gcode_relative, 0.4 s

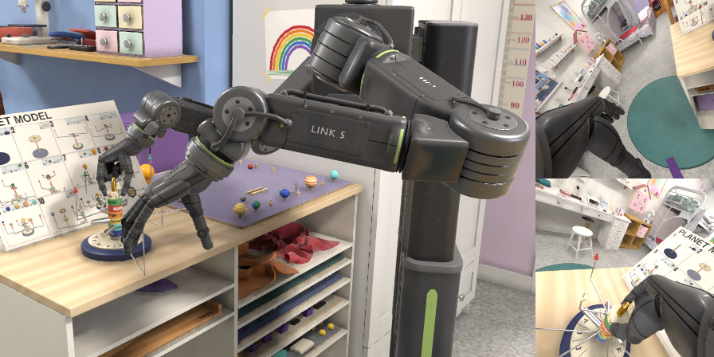R 551 2 132, -4 26 -96, 99 16 0, 15, tips 13 19 104, 13 56 106, 6 38 53, -9 36 47, -18 35 43. L 287 471 216, 0 0 -100, -99 -17 0, 81, tips 13 10 103, 18 -89 104, 3 -90 105, -11 -90 102, -24 -88 86. Base. Camera 57 1223 525, 13 -95 -27, -99 -14 2

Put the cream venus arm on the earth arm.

T1 G91 G1 X0.0 Y0.0 Z0.0 A0.0 B0.0 C0.0 S19.8
T1 M100 (thumb) -1.0 -13.8 2.3
T1 M100 (index) 0.5 13.7 3.2
